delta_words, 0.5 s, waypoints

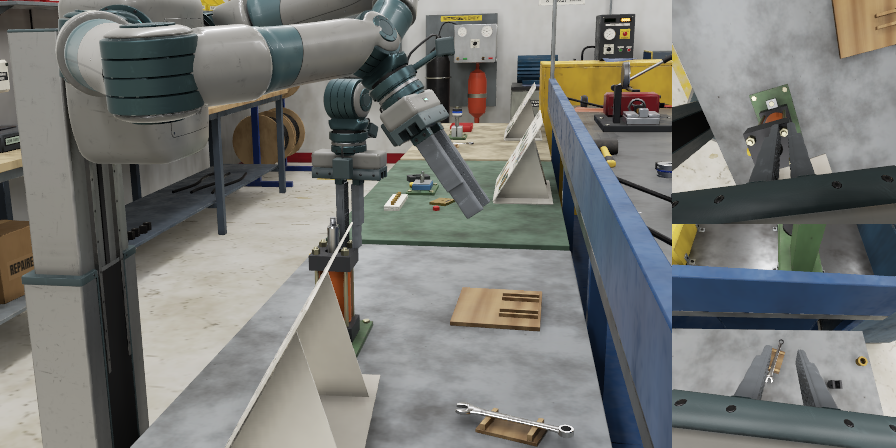R 180 228 1062, 54 82 -21, -36 0 -93, 38. L 18 374 1439, 0 100 0, 94 0 -35, 12. Base. Camera 561, -1 23 97, 100 3 0

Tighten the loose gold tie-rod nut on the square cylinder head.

R right 0 L down 1 tipaway 0 open 15 B500500500
